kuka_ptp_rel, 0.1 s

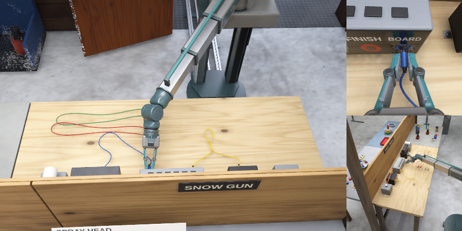R joints 33 79 194 192 33 -39 126, 917 -472 53, 75 -8 -66, -1 -99 10, 13. Torso joints 671. Base. Camera 1583 -430 1328, -59 4 -81, 5 100 2

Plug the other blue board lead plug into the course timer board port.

PTP_REL {A1 -0.19, A2 0.02, A3 2.4, A4 2.4, A5 -0.20, A6 0.06, A7 0.29}
GRIP(0.0)
